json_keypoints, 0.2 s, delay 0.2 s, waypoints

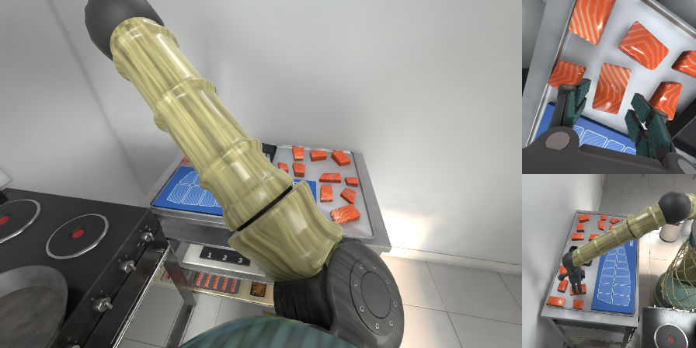R 733 -668 74, 0 0 -100, -85 -53 0, 69. Base. Head -59 40. Camera 94 -73 624, 39 -65 -65, -86 -51 0
{"arm": {"points": [732.4, -667.4, 194.1, 770.3, -644.1, 74.1, 695.0, -691.7, 74.2]}, "base": [0.0, 0.0, 0.000], "head": [-1.032, 0.705]}

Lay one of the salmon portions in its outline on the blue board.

{"arm": {"points": [735.0, -674.1, 149.8, 772.7, -650.5, 29.7, 697.4, -698.2, 29.8]}}
